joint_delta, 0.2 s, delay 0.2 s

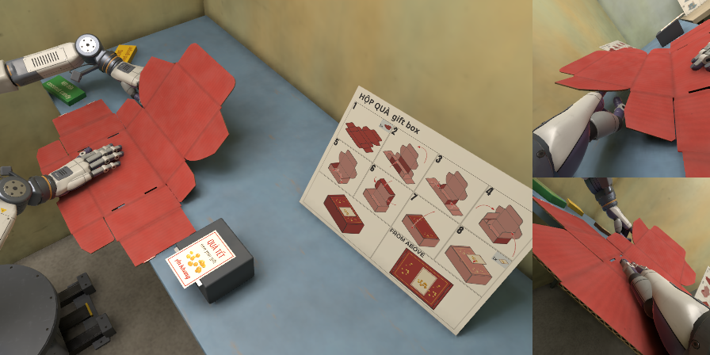R joints 18 32 -60 109 -24 -45 64, 504 -38 745, 44 17 -88, 82 31 47, 31, tips 57 104 74, 26 144 96, 4 154 100, -18 146 96, -40 123 85. L joints 39 11 -12 59 70 -57 -63, 714 111 810, 28 -36 -89, -54 71 -45, 0, tips 38 -83 86, 27 -142 98, 6 -40 64, -10 -38 59, -21 -38 55. Torso joints 668. Camera 572 -894 1604, 30 58 -76, 89 -46 -1

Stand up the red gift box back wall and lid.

R519503488499557476475496t499500501i501498501m500495506r500495506l501499501 L514533463565521365510500t499500500i502499500m500500500r500500500l501500500
